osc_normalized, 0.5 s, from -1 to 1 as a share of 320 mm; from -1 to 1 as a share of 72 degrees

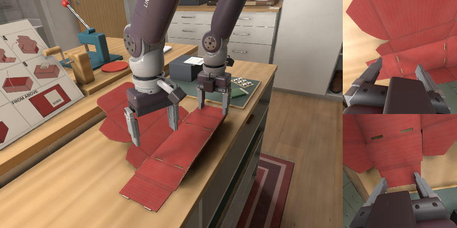R 451 -199 15, 0 0 -100, 100 0 0, 75. L 492 69 80, 2 0 -100, -45 -89 -1, 94. Base. Camera 205 411 407, 48 -70 -53, -85 -52 -7

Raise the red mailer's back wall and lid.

[0.000, 0.000, 0.000, 0.000, 0.000, 0.000, -0.60, 0.208, 0.073, 0.126, 0.044, -0.078, -0.651, -1.00, 0.000, 0.000, 0.000]
